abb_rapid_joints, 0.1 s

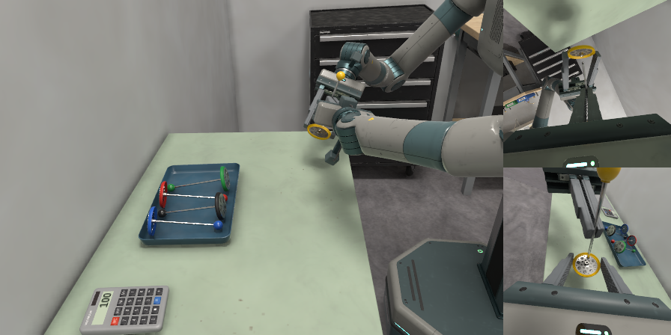R joints 34 16 -51 116 -139 64 -21, 548 139 115, 34 77 -54, 93 -19 31, 66. L joints 56 68 -83 115 -9 29 54, 521 152 196, 21 -97 -14, 94 16 29, 4. Torso joints 778. Camera 508 1147 609, 20 -83 -52, -98 -19 -7
T_ROB_R: MoveAbsJ [33.5,15.5,-50.9,116.4,-139.0,63.8,-21.2], vmax, fine, tool0;
T_ROB_R: g_MoveTo 66.4;
T_ROB_L: MoveAbsJ [56.4,67.8,-82.8,115.0,-9.0,28.5,53.6], vmax, fine, tool0;
T_ROB_L: g_MoveTo 3.7;
Set_torso [778.2];

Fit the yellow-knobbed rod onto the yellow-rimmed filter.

T_ROB_R: g_MoveTo 56.4;
T_ROB_L: MoveAbsJ [55.9,67.0,-83.2,114.4,-9.5,27.6,53.3], vmax, fine, tool0;
T_ROB_L: g_MoveTo 0.4;
